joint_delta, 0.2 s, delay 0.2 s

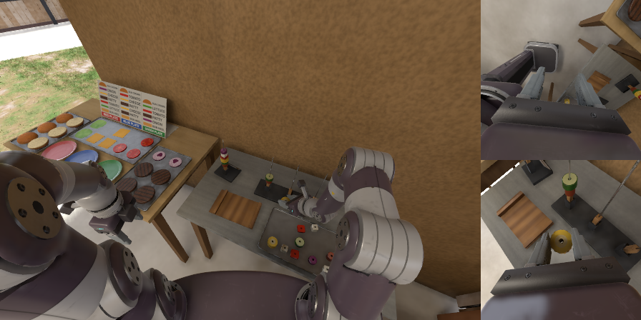R joints 18 29 50 98 129 43 3, 469 -196 164, 60 36 -71, 52 -85 0, 41. L joints 33 2 -14 148 0 44 -129, 245 311 382, 0 0 -100, 100 -9 0, 60. Torso joints 832. Base. Camera 21 1 908, 68 1 -73, 1 -100 0

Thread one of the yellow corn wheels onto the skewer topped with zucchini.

R437438392523462401670496 L501500500500501500499500 B500500500
